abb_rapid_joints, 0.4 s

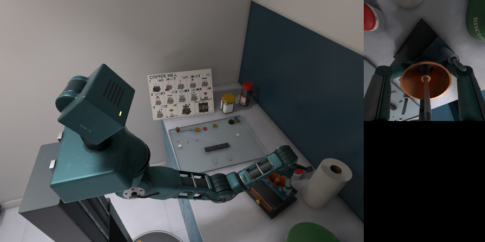R joints 0 51 73 18 -90 155, 656 37 128, -4 -2 -100, -86 -51 4, 50, tips 0 -32 152, 30 17 152, -29 17 152. Torso joints 698. Base. Camera 169 -387 991, 13 72 -68, 98 -21 -4
MoveAbsJ [-0.4,50.9,73.1,18.4,-90.3,155.2], vmax, fine, tool0;
g_MoveTo 50.2;
Set_thumb [0.0,-31.9,152.0];
Set_index [30.1,17.3,152.0];
Set_middle [-29.1,16.8,152.2];
Set_torso [697.8];
Set_base [0.0,0.0,0.0];

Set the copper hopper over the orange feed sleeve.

MoveAbsJ [-0.4,50.8,73.1,18.4,-90.2,155.2], vmax, fine, tool0;
g_MoveTo 54.7;
Set_thumb [0.0,-34.8,152.0];
Set_index [32.2,19.0,152.1];
Set_middle [-30.4,17.5,152.3];
Set_base [-0.2,0.0,0.0];
